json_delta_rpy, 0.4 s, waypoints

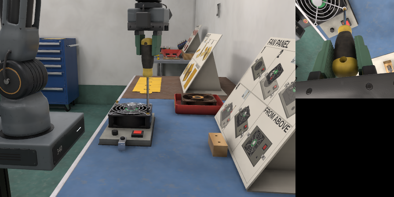R 443 -49 232, 0 0 -100, 97 -26 0, 31. Base. Camera 503 -768 288, -8 97 -25, 100 9 1

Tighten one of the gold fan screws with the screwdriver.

{"arm": {"position": {"x": -0.5, "y": 0.1, "z": -4.5}, "grip": 0.23}, "base": {"forward": 0.6, "left": 0.0, "turn_left": 0.0}}
